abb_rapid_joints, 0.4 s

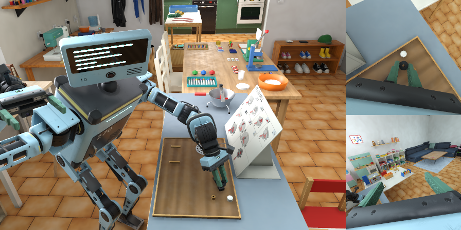R joints 92 92 18 133 84 -91 -139, 340 -418 492, 98 -13 -17, -11 -99 9, 110. L joints 105 5 -56 69 -137 88 34, 692 10 75, 45 -13 -88, -28 -96 0, 23. Torso joints 303. Base. Camera 941 -700 823, -48 71 -51, 84 54 -3
T_ROB_R: MoveAbsJ [92.4,92.5,18.4,133.5,84.2,-91.1,-139.5], vmax, fine, tool0;
T_ROB_R: g_MoveTo 110.0;
T_ROB_L: MoveAbsJ [104.7,4.8,-56.4,69.3,-137.0,87.9,34.1], vmax, fine, tool0;
T_ROB_L: g_MoveTo 22.7;
Set_torso [303.4];
Set_base [0.0,0.0,0.0];

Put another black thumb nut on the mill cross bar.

T_ROB_R: MoveAbsJ [92.3,92.8,18.4,133.4,84.3,-90.9,-139.4], vmax, fine, tool0;
T_ROB_L: MoveAbsJ [102.4,17.7,-54.0,89.0,-135.6,99.2,47.3], vmax, fine, tool0;
T_ROB_L: g_MoveTo 13.4;
Set_base [-0.2,0.0,0.0];
